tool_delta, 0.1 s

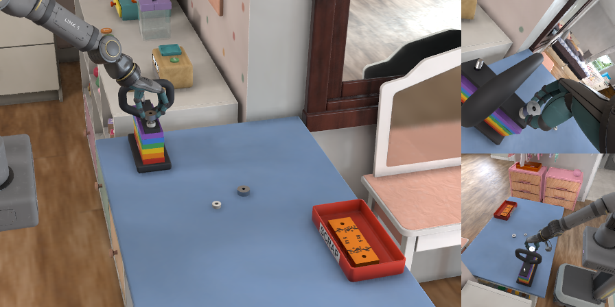R -186 921 1707, 0 100 0, 97 0 25, 24, tips 12 19 104, 20 55 106, 6 56 105. Base. Camera 1081, 1 52 85, 100 -2 0

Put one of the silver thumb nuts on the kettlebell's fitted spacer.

R500500500500500500485t502516496i498490497m500495498 B500500500
